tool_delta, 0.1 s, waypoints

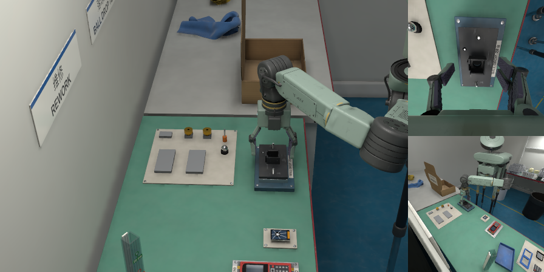R 147 993 1305, 0 100 0, 100 0 -6, 88. Base. Camera 1059, -2 58 81, 100 4 0

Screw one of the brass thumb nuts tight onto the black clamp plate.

R531461477500501468460 B500500500
